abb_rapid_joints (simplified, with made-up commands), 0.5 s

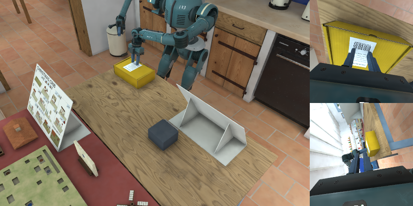R joints 64 107 -112 111 -153 -52 122, 330 -371 945, 69 72 -9, -5 -7 -100, 12. L joints 85 6 -94 85 76 -83 79, 469 -47 898, 17 0 -99, 2 100 0, 35. Torso joints 383. Base. Camera 1379 984 1816, -53 -49 -69, -68 73 0
T_ROB_R: MoveAbsJ [64.1,106.9,-112.2,111.5,-152.8,-52.5,121.6], v10, fine, tool0;
T_ROB_R: g_MoveTo 12.2;
T_ROB_L: MoveAbsJ [85.3,6.2,-94.3,85.0,76.3,-83.1,79.0], v10, fine, tool0;
T_ROB_L: g_MoveTo 35.5;
Set_torso [383.4];
Set_base [0.0,0.0,0.0];

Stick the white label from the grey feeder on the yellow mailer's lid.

T_ROB_R: MoveAbsJ [64.1,106.7,-112.3,111.4,-152.6,-52.5,121.5], v10, fine, tool0;
T_ROB_L: MoveAbsJ [83.6,6.2,-95.3,85.5,74.8,-82.1,79.9], v40, fine, tool0;
